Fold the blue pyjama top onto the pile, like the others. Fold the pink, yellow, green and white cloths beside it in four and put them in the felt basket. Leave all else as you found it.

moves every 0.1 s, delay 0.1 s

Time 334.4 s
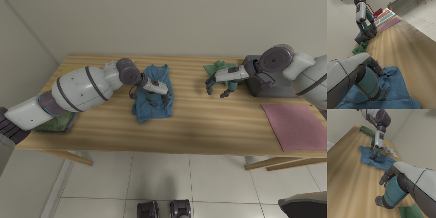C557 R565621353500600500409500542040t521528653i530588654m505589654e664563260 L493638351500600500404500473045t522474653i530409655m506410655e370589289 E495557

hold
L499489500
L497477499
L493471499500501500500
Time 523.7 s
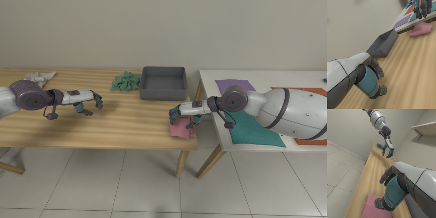C549 R520624336475597503406475521054t522521653i530595655m506595655e655566274 L408623358500598518436514425031t522467653i530416654m506416654e329541239 E500549

R510504501501493504500
R510504501500493505500
R510505500500493505500
R510504500501493504500
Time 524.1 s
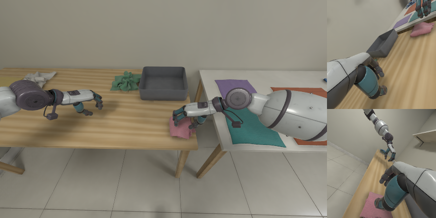C549 R524626336468595501406468511054t522521653i530595655m506595655e656567270 L408623358500598518436514425031t522467653i530416654m506416654e329541239 E500549

R509505500501493504500
R508505500501493504500
R509506501501493504500
R509506501500493505500
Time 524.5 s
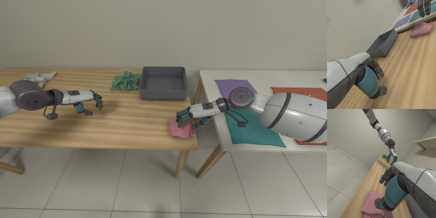C549 R528627336462592500408462500054t522521653i530595655m506595655e656571268 L408623358500598518436514425031t522467653i530416654m506416654e329541239 E500549

R509506501500495506500
R509508500500498507500
R510511500499500508500e502507491
R510514501499500508500
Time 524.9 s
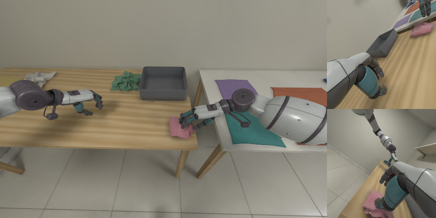C549 R531630336454589497412454493054t522521653i530595655m506595655e656574265 L408623358500598518436514425031t522467653i530416654m506416654e329541239 E500549

R509516501500500508500
R507518501500500508500
R505520500499500507500
R503520500499500506500
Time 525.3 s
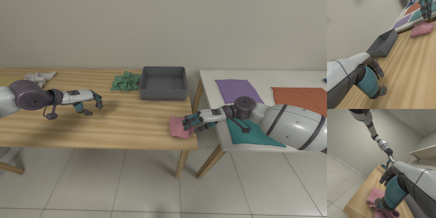C549 R534636337443582496418443494054t522521653i530595655m506595655e656579262 L408622358500598518436514425031t522467653i530416654m506416654e329541239 E500549

R502518500
R500514500
R499508500
Re500498502
